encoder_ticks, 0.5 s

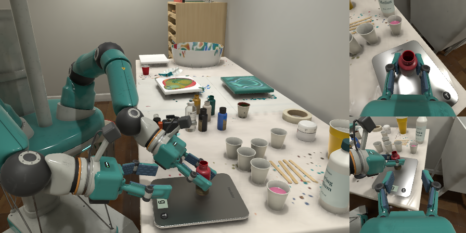R joints 10 60 49 58 58 77, 750 -126 138, 47 82 -34, 87 -50 0, 64. L joints -23 70 59 -97 43 -78, 781 16 71, 84 23 -50, 26 -97 0, 33. Torso joints 400. Camera 1044 -456 473, -55 73 -41, 80 60 -1
2157,2731,2606,2706,2708,2925,64,1787,2848,2714,945,2540,1155,33,400

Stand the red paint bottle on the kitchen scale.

2157,2732,2604,2706,2708,2926,64,1792,2859,2718,924,2533,1176,60,400
